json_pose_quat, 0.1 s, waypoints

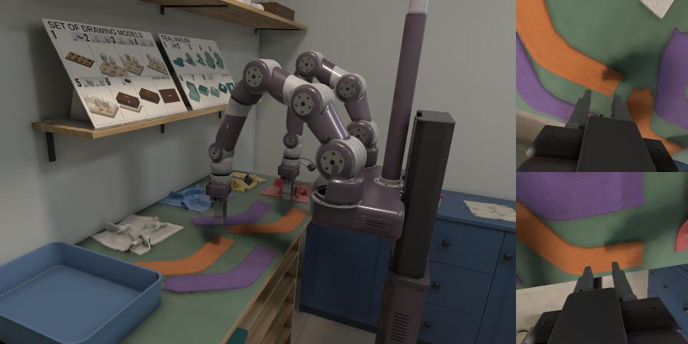R 306 -201 962, 1 0 -100, 0 -100 0, 36. L 439 112 962, -1 0 -100, 25 -97 -1, 40. Base. Camera -75 1094 1463, 35 -89 -29, -92 -38 5
{"right": {"position": [0.306, -0.201, 0.962], "rotation": [0.001, 1.000, 0.001, 0.003], "gripper": 0.036}, "left": {"position": [0.439, 0.112, 0.962], "rotation": [0.003, -0.992, -0.126, 0.002], "gripper": 0.040}, "base": [0.000, 0.000, 0.000]}

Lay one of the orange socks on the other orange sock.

{"right": {"position": [0.304, -0.213, 0.955], "rotation": [0.000, 1.000, 0.000, 0.000]}, "left": {"position": [0.438, 0.094, 0.954], "rotation": [0.003, -0.989, -0.150, 0.003]}, "base": [0.001, 0.001, 0.001]}
